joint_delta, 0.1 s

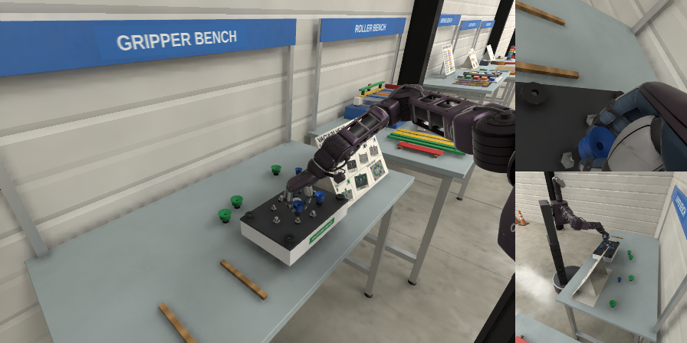R joints 68 93 -89 121 -128 42 -132, 406 -371 163, 0 0 -100, 100 -5 0, 17, tips 12 23 104, 21 52 105, 4 53 105, -8 36 47, -19 35 42. Torso joints 744. Base. Camera 556 276 635, -5 -88 -47, -100 7 -3

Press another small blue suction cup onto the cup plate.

R486491488491470482523486t501512497i499494498m500494498r500500500l500500500 B500500500
